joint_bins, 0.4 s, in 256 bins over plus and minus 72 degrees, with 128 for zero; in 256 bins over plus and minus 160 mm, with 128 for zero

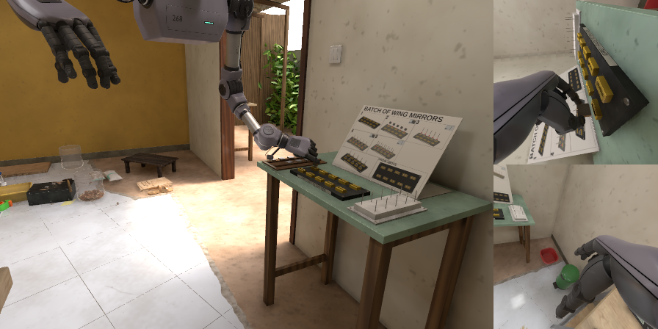R joints -25 96 92 -51 37 142, 454 -448 374, -8 16 -98, 93 37 -1, 96, tips 15 -12 123, 26 105 124, 5 106 125, -16 106 122, -40 102 103. L joints -24 8 75 -108 -34 72, 337 392 45, 25 81 -53, -97 18 -18, 10, tips 15 -29 124, 22 -63 125, 5 -45 63, -12 -42 56, -28 -39 51. Torso joints 630. Base. Camera 1013 -576 384, -72 63 -30, 66 75 1

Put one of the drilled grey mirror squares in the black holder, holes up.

128 128 128 128 128 128 255 128 128 128 128 128 128 128 128 128 128 128 128 128 128 128 129 128 125 125 127 131 0 128 128 128 128 128 128 128 128 128 128 128 128 128 128 128 128 128 128 128
